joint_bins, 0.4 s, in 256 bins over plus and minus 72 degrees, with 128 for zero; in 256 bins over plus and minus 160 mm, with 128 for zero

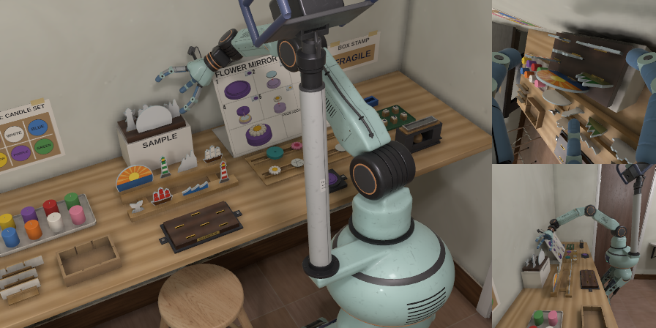R joints -10 45 63 60 51 85, 682 290 242, 28 74 -61, -21 -58 -79, 126, tips 0 -71 147, 62 35 147, -62 35 147. Torso joints 273. Base. Camera -918 740 1250, 72 -31 -62, -42 -90 -4

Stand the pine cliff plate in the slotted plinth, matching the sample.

125 124 130 117 127 123 176 128 135 128 118 122 128 138 122 128 128 128 128 128
